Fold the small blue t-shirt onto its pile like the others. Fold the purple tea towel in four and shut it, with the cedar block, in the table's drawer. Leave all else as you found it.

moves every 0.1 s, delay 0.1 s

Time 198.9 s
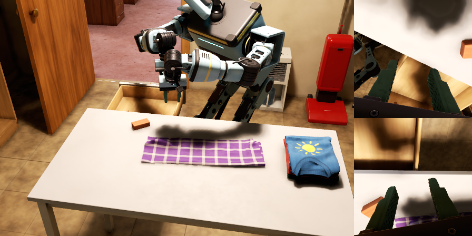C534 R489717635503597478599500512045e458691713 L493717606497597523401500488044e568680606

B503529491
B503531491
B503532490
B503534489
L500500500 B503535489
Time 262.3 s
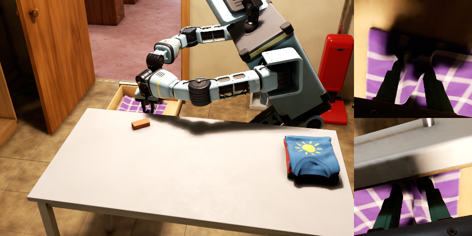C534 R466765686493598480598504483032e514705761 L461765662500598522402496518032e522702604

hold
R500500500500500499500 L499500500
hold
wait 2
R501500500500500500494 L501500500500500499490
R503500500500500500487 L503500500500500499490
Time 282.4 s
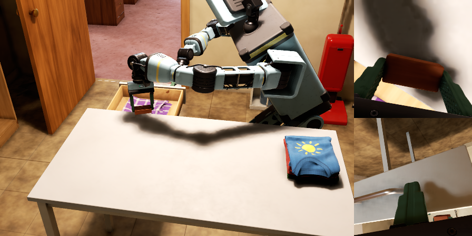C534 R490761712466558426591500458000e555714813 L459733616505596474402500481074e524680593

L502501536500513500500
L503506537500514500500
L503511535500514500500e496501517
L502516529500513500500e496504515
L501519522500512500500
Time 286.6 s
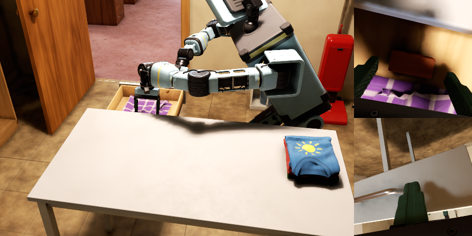C534 R490761712466558426591500458000e555714813 L460755642495597475402500518094e521692606

L503464498502498499500e502479493
L504464496503497499500
L506465493503497500500
L508468492503497500500
L509472490503496499500
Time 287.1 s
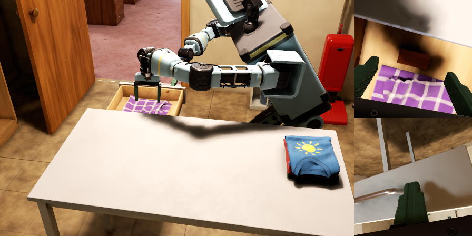C534 R490761712466558426591500458000e555714813 L463735640496598478401499513094e522682601

L510477489503495499500
L511479487504495500500
L513480484504494500500
L515480482504494500500e511489475
L516481480505494500500
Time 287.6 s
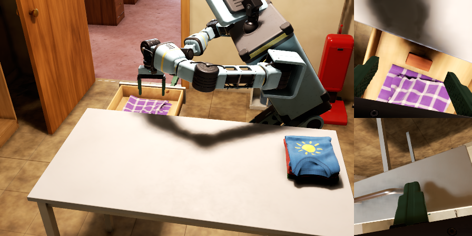C534 R490761712466558426591500458000e555714813 L469723633498599485400499503094e525677590

L518482477505494499500
L520484474504494499500
L522486472504494500500
L523488471504494500500
L524490469504494499500e525500466
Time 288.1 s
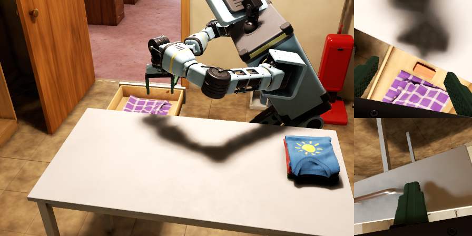C534 R490761712466558426591500458000e555714813 L480714619499600493400498492094e534674573

L524492468504494499500e527500467
L521495473504495500500e524501473
L516498480503497500500
L508499489501498499500
hold
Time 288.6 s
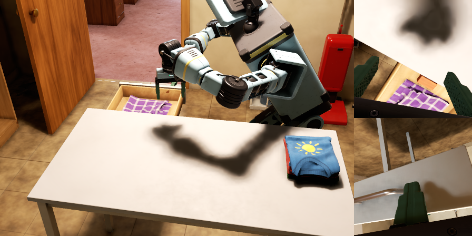C534 R490761712466558426591500458000e555714813 L490710605499600500401499483094e547675558

hold
hold
R499500495
R498499490
R498499488 L500500500
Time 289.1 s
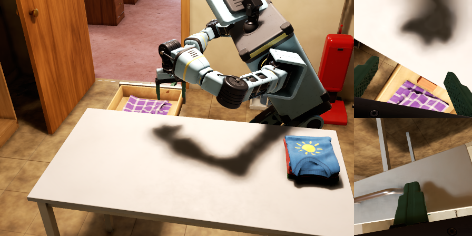C534 R490761711466558426591500458000e555714813 L491710605500600500402500482094e548675557

R498500489
R498500489
R498500488499500501500
R498500488
R498500487
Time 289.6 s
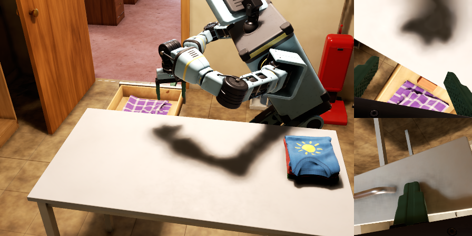C534 R489761704465557426591500458000e551718809 L491710605500600500402500482094e548675557

R497500485
R496501482
R496501479
R496501477
R495501474
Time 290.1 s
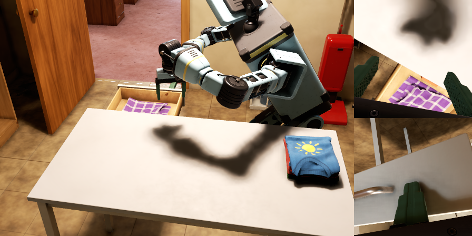C534 R487761695465557426591500458000e546722804 L491710605500600500402500482094e548675557

R495501472500500499500
R495501472
R495500471
R495500471
R495500471
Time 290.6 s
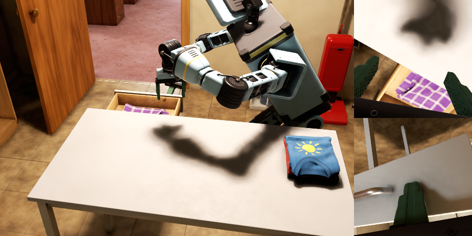C534 R485761680465558426590500457000e539729792 L491710605500600500402500482094e548675557

R495500471e486506476
R494500471e486504475
R494500471
R494500471
R495500471
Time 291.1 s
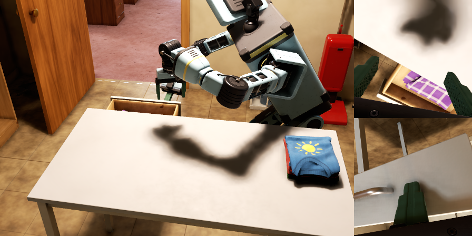C534 R482761665465558426591500458000e531732779 L491710605500600500402500482094e548674557

R495500472
R495500473
R495501473
R495501474
R495501476
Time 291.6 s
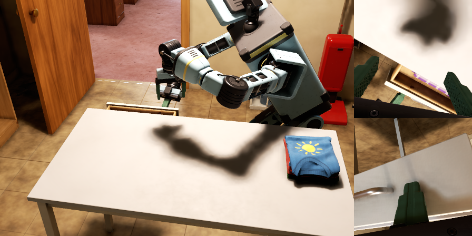C534 R480761650465557426591500458000e527735764 L491710605500600500402500482094e548675557

R496501478
R496501479
R496501480
R496501482
R497501484
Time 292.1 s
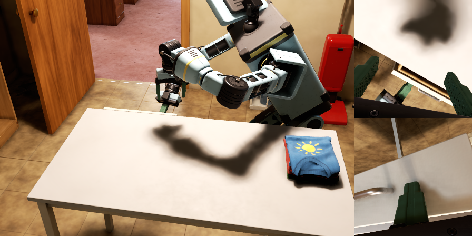C534 R478761639465557426591500458000e524735753 L491710605500600500402500482094e548675557

R497500486e496496487
R497500488
R498500489
R498500493
hold
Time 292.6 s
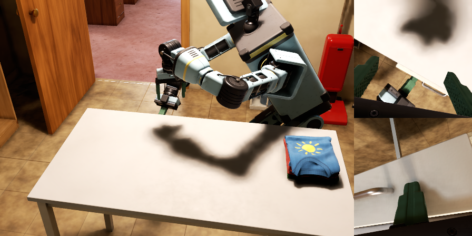C534 R476761632465557426591500458000e523734746 L491710605500600500402500482094e548675557

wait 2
R499501499
R499501497
R498501496
R498501495
R498501495
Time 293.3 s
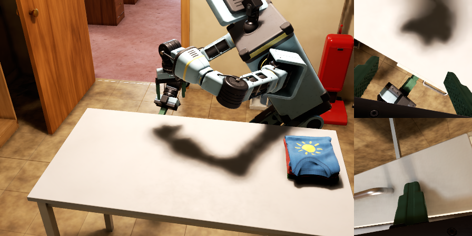C534 R476761631465557426591500458000e523734744 L491710605500600500402500482094e548675557

R498501495
R498501495
R498501495
R498501495
R498501495
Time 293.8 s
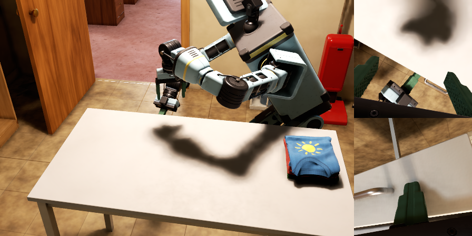C534 R476761628465557426591500458000e523733742 L491710605500600500402500482094e548675557

R498501495
R498501495
R498501496
R498501496
R498501495
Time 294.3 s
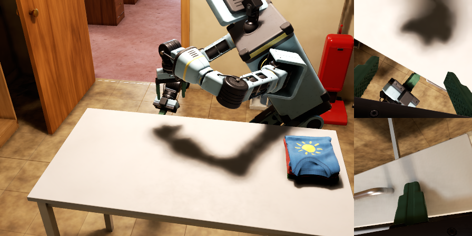C534 R475761626465557426591500458000e523733739 L491710605500600500402500482094e548675557

R497501495
R498501495
R498501495
R498501495
R500500500
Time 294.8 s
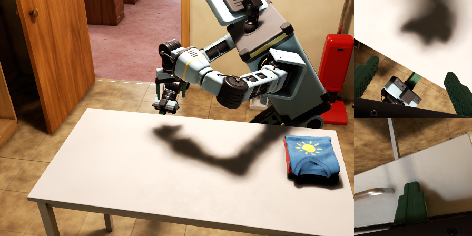C534 R475761624465557426591500458000e522733737 L491710605500600500402500482094e548675557

hold
R499501500
hold
hold
hold
R502499511501501499510
